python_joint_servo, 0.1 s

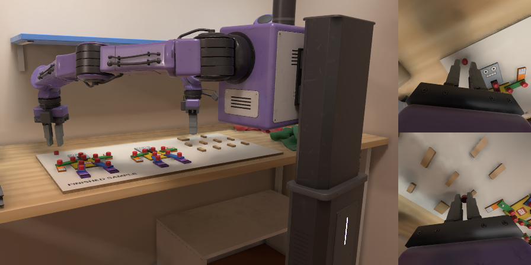R joints 118 16 49 101 -47 -67 41, 466 -55 66, 0 -1 -100, -70 71 0, 15. L joints 88 41 79 47 76 89 -67, 656 396 53, 8 -9 -99, -71 -70 0, 24. Torso joints 717. Base. Camera -518 834 321, 72 -67 -19, -68 -73 1
right.servo_j([2.058, 0.286, 0.860, 1.760, -0.817, -1.164, 0.710])
right.gripper.move(0.015)
left.servo_j([1.531, 0.715, 1.373, 0.812, 1.334, 1.546, -1.175])
left.gripper.move(0.024)
torso.move(0.717)
base.move(0.000, 0.000, 0.000)

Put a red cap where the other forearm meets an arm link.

right.servo_j([2.031, 0.098, 0.924, 1.669, -0.765, -1.165, 0.809])
right.gripper.move(0.000)
left.servo_j([1.525, 0.711, 1.375, 0.806, 1.334, 1.537, -1.173])
